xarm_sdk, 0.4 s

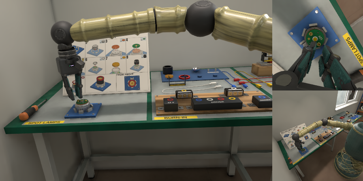R 859 254 74, 0 0 -100, 3 100 0, 18. Base. Camera 62 479 367, 79 -51 -35, -56 -82 -7
arm.set_servo_cartesian([859.5, 254.1, 74.5, 179.8, -0.2, 178.1])
arm.set_gripper_position(138)
base.move(0.0, 0.0, 0.0)

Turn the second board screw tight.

arm.set_servo_cartesian([849.1, 261.2, 75.0, 179.9, -0.4, 137.3])
